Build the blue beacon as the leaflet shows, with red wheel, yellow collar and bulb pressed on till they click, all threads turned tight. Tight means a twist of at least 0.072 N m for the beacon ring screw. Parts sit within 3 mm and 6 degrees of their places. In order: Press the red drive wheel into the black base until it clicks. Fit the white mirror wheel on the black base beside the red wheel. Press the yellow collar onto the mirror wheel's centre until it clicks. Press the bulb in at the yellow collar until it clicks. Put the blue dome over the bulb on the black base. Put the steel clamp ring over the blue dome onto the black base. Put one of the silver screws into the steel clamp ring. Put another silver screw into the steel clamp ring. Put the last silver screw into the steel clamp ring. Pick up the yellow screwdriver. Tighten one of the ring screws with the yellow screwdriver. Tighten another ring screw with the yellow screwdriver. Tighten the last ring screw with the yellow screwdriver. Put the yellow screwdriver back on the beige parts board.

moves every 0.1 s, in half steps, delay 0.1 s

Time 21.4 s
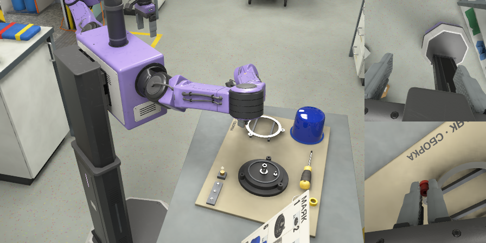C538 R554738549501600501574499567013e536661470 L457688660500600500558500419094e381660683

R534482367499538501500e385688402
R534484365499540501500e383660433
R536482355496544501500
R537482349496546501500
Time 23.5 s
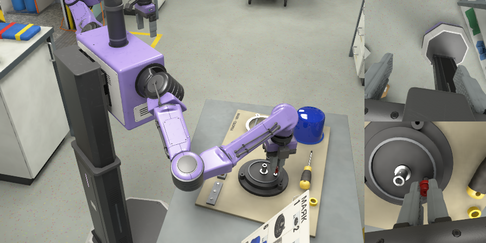C538 R571735488500600500599500513013e498696450 L457688660500600500558500419094e381661683

R500510500
R500510500
hold
hold
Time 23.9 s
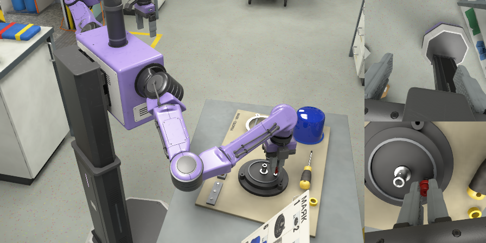C538 R571735488501600500599499513013e498697450 L457689660500600500558500419094e381661683

hold
R501504499
R503500500
R503498500
hold
R500502500
R500504500
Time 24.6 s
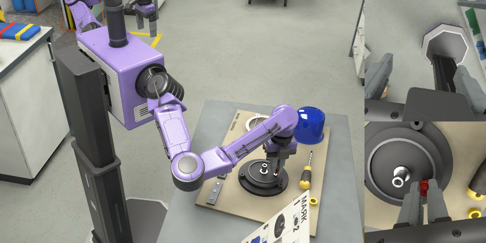C538 R571735488500600500599500513013e498696450 L457688660500600500558500419094e381661683

R499506501
R500508500
hold
hold
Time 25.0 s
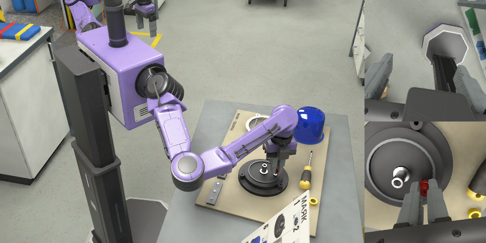C538 R571736488500600500599500513013e498697450 L457688660500600500558500419094e381661683

hold
hold
R499506501
R499512501
R499518501
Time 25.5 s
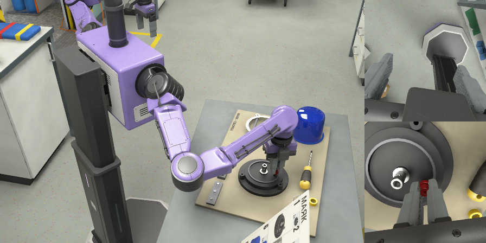C538 R571737488500600500599500513013e498697450 L457688660500600500558500419094e381661683

R499520499
R499520499
R499526499
R499532499
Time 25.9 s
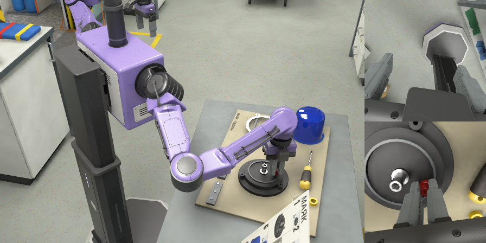C538 R571738488501600500599499513013e497697451 L457688660500600500558500419094e381660683

R497536500
R497536500
hold
hold
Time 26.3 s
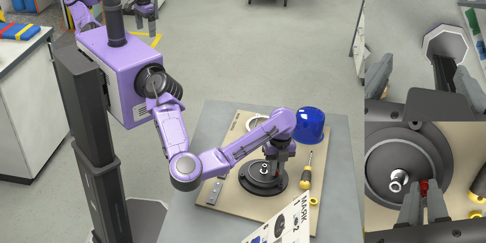C538 R571738488502600499599498513013e497698451 L456689660500600500558500419094e381661683

R506506497501500501500
hold
R506506497500500500500
hold
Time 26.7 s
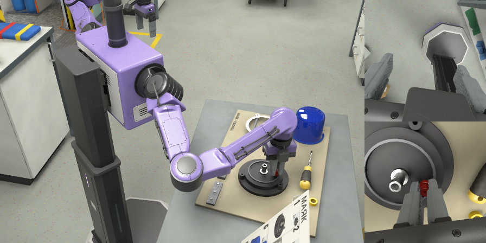C538 R571738488501600500599499513013e498697450 L457689660500600500558500419094e381661683

hold
R506504497
R504502499
R503500497
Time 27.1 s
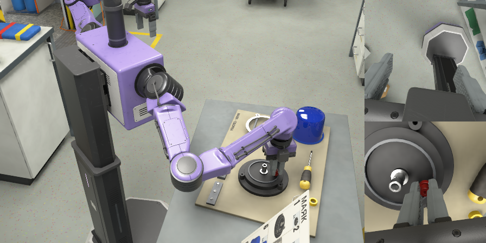C538 R571738488501600500599499513013e497697450 L457688660500600500558500419094e381661683

R501500499
hold
R501496499
R501494499
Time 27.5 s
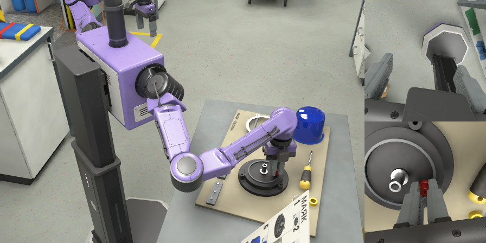C538 R571738488501600500599499513012e497697450 L457688660500600500558500419094e381661683

hold
hold
hold
R501494499499500499510
hold
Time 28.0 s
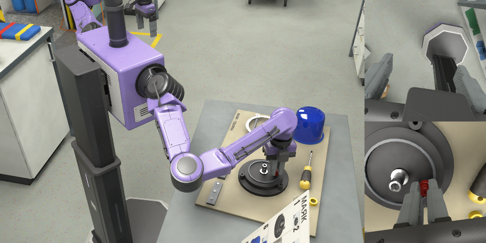C538 R571738488501600500599499513012e497697450 L457688660500600500558500419094e381661683

hold
hold
hold
hold
R500482497
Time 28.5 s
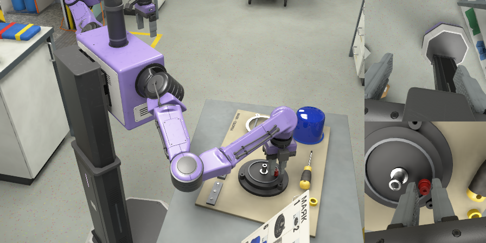C538 R571737488502600499599498513022e497697450 L457688660500600500558500419094e381661683

R502466490500504500500
R505458463500512500500
R509460433500524500505
R514468402500532500500
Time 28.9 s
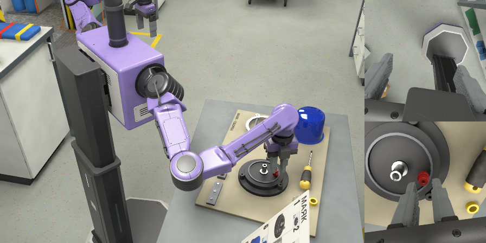C538 R572732485502600499600498509022e497695450 L457688660500600500558500419094e381661683

R516472383501538501500
R520476375501540501500
R520478375501542501500
R519480386500538500500
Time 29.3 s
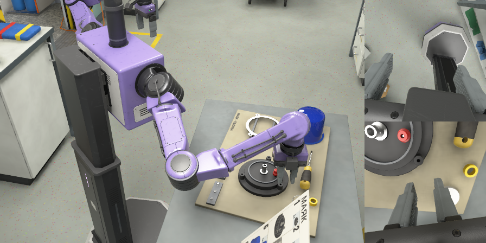C538 R575728467501600500599499489027e495693449 L457688660500600500558500419094e381661683

R515486403499534501500
R509498433497522500500
R505510461497514500500e503508503
R502512482
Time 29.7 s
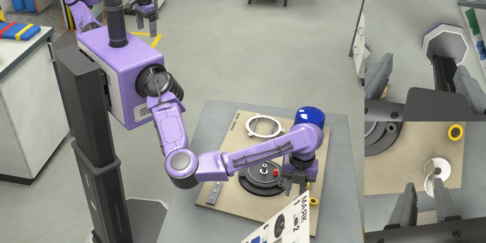C538 R577727452501600500596499472027e495691448 L457688660500600500558500419094e381661683

hold
R501504499500500500500
hold
hold
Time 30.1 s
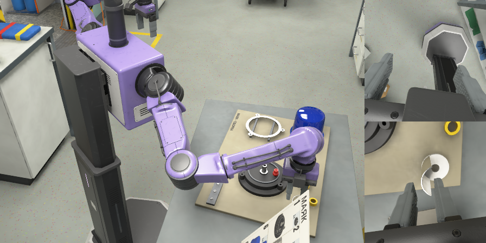C538 R577728451501600499596499470027e495693448 L457688660500600500558500419094e381661683

hold
R496510501500496500500
R493522501500492500500
R493536501500490500500
R494544500
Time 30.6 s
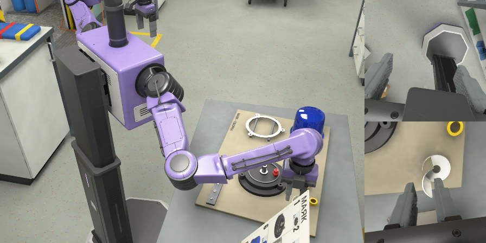C538 R577730451501600499596499473027e495693448 L457688660500600500558500419094e381661683

R497540500500496500500
R500530500
R500516500
hold
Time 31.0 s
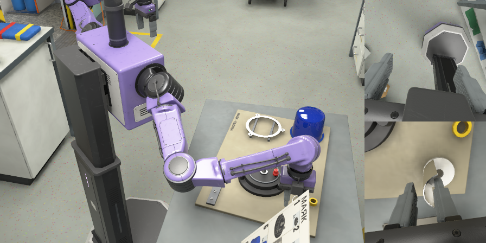C538 R576735451501600499597499475027e493696449 L457688660500600500558500419094e381661683

hold
hold
R500500500500500500472
hold
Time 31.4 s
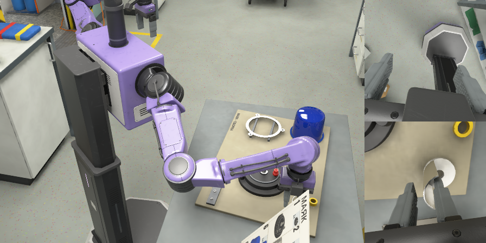C538 R576736451501600499597499475027e493696449 L457688660500600500558500419094e381661683

hold
hold
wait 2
R499482501500502500500
R497464505500506500500
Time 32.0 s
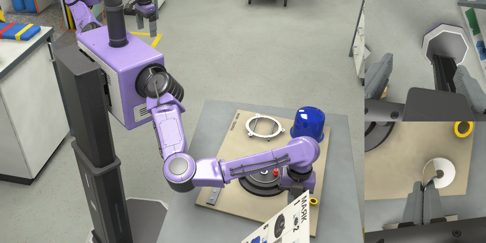C538 R576736451501600499597499475005e493696449 L457688660500600500558500419094e381661683

R496458517500516500500
R493462528500530500500
R491470543500544500500
R487474555500556500500
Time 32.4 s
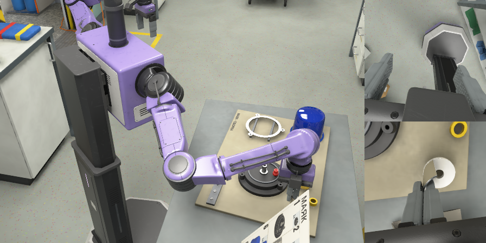C538 R575730454501600499594499466005e494694449 L457688660500600500558500419094e381661683

R484476566500568500500
R481476571500576500500
R480474577500580500500e512522511
R480474580500582500500e512514508
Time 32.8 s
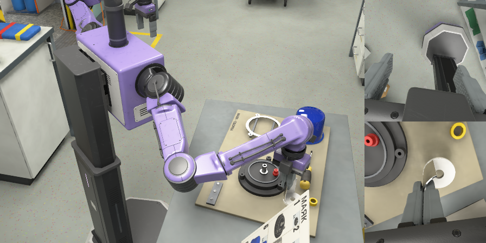C538 R573726464501600499575499434005e494696449 L457688660500600500558500419094e381660683

R480472580501584499500e514502504
R480472580501584499500e516486499
R480472580501584501500e516482497
R480472580501584501500e523478498
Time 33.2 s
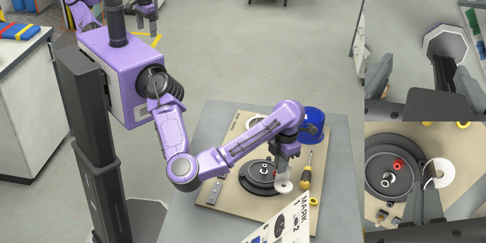C538 R570722477501600499538498408005e496697450 L457688660500600500558500419094e381661683

R479474578501584501500e521476497
R482476575500582500500e521476497
R482478570500574500500e524480500
R485480562500566500500e527482503
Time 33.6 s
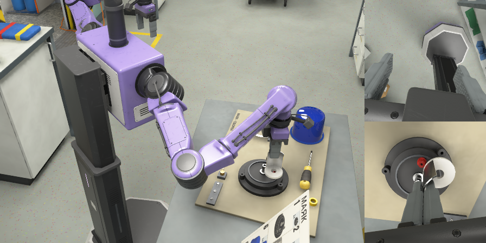C538 R567718489500600499494499400005e499693450 L457688660500600500558500419094e381661683

R486488550501554501500e518492502
R489496539500544500500
R493510525500528500500
R496520514
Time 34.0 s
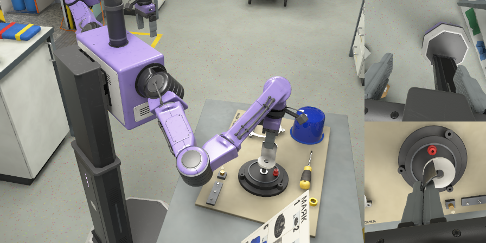C538 R565716497499600499463499407005e503692450 L457688660500600500558500419094e381660683

R498518507501506499500
hold
hold
hold
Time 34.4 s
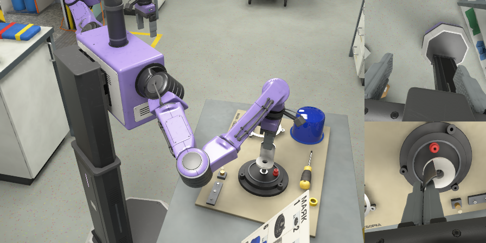C538 R564719498500600499460499408005e503693451 L457688660500600500558500419094e381660683

hold
R500506497
R502512496
R502516496
R501514499
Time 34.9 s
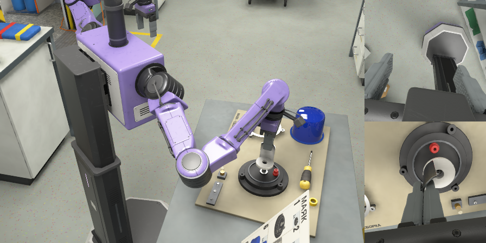C538 R565719498500600499461499408005e502694451 L457688660500600500558500419094e381660683

R500514500
R500514500
R500518500
R500522500
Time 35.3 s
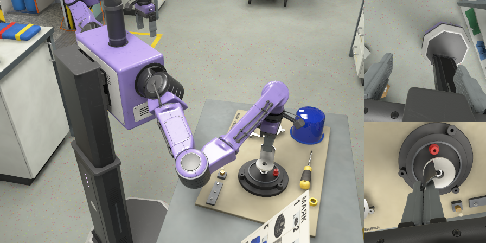C538 R565721498500600499461499408005e502694451 L457688660500600500558500419094e381660683

R500528500
R501530499
R501532499
hold
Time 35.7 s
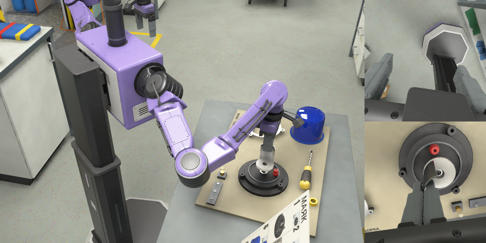C538 R565721498501600498461498408005e502694451 L456689660500600500558500419094e381660683

hold
hold
R502526496
R502520493
R502514493
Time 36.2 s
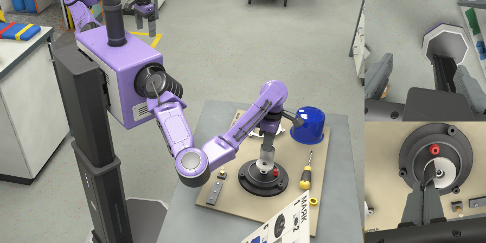C538 R565721498501600497461498408006e502694451 L456689660500600500558500419094e381660683

R502508493
R503504495503502503500
R503500495
hold
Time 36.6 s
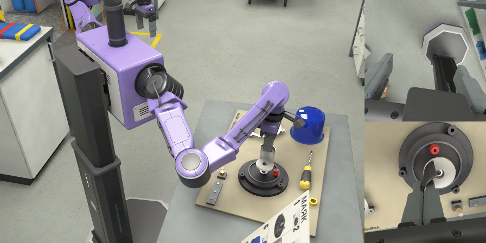C538 R565721498500600499461499408005e502694451 L457689660500600500558500419094e381660683

L501500499
R501506499
R500510500
R500516500
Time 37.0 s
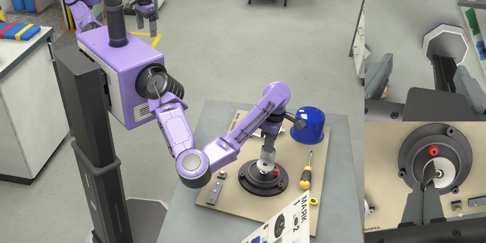C538 R565721497499600499460499408005e502694451 L457688660500600500558500419094e381660683

R500522500
R501526499
R500530497
R500532497
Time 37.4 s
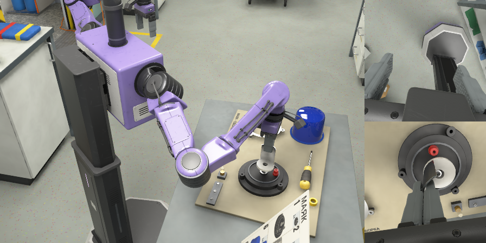C538 R565721498500600498460498408005e502694451 L456689660500600500558500419094e381660683

hold
hold
hold
R502518496
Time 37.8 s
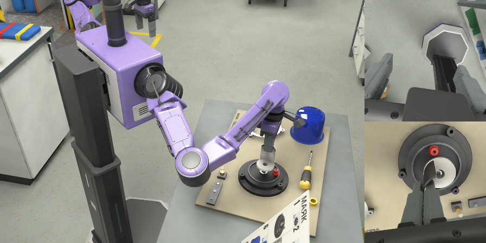C538 R565721498500600497460498408005e503694451 L456689660500600500558500419094e381660683

R502506496
R500504494
R502504493
hold
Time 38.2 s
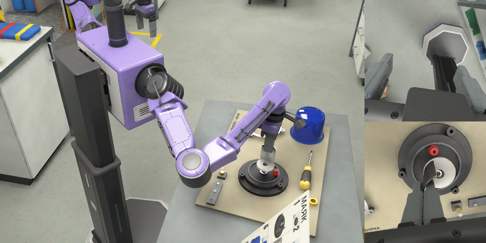C538 R565721497499600499460499408005e502694451 L457689660500600500558500419094e381660683

hold
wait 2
R503504497
hold
hold
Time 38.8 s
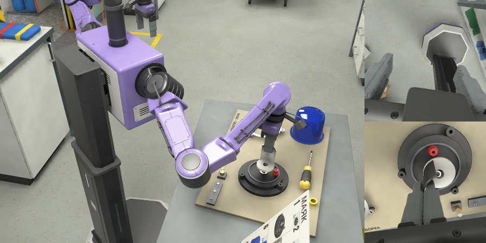C538 R565721497499600499460499408005e502694451 L457689660500600500558500419094e381660683

hold
R503504500
R501504501
R500504500
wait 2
R499504499
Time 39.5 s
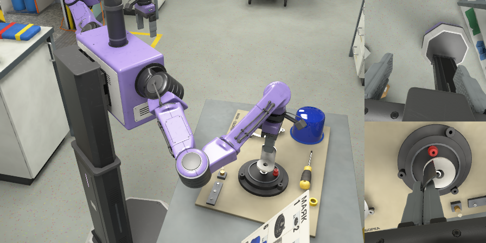C538 R565721497499600499460499408005e502694451 L457689660500600500558500419094e381660683

hold
hold
R500504497
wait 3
R501504499
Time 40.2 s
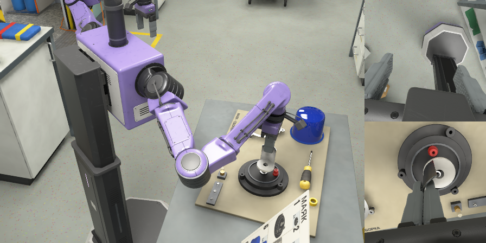C538 R565721497499600499460499408005e502694451 L457689660500600500558500419094e381660683

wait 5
R503504497
R504504499
R503504500
R501504501
R500504503
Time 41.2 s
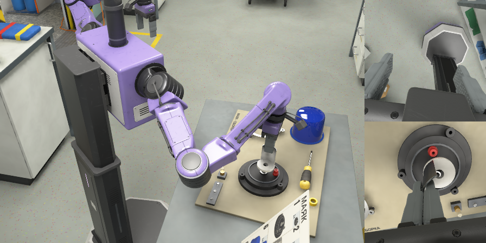C538 R565721497499600499460499408005e502694451 L457689660500600500558500419094e381660683

hold
R497504503
R497504500
R496504498
